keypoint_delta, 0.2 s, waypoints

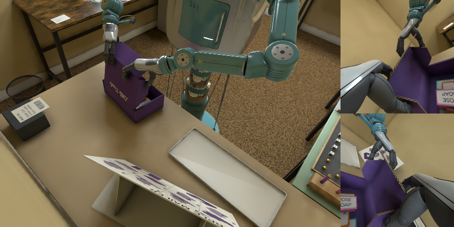R -188 598 781, -1 93 -38, 0 -38 -93, 68, tips 14 4 124, 21 86 125, 4 88 125. L -80 599 663, -37 93 5, 92 37 -10, 70, tips 14 -4 124, 21 -89 126, 4 -89 125. Base. Camera 790, 6 76 65, 100 -8 0

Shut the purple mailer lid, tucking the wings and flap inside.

R516536546513489440536460468t501502500i500503500m500500500 L548536510428480522486468535t501492500i500504500m500504500 B500499501
